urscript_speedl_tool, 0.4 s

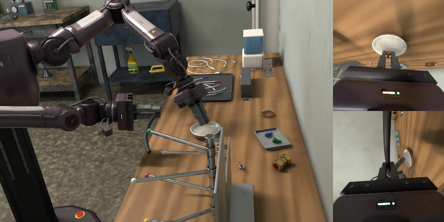R -85 477 960, 99 13 4, -13 98 12, 11. L 63 564 1032, 36 85 -38, 68 4 74, 13. Camera 612, -5 44 89, 99 11 0

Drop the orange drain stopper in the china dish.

speedl(in_tool([0.001, 0.000, -0.001, 0.00, 0.00, 0.00]), a=5) # right
rq_move(255) # right
speedl(in_tool([0.002, -0.001, 0.007, 0.00, 0.01, -0.02]), a=5) # left
rq_move(255) # left
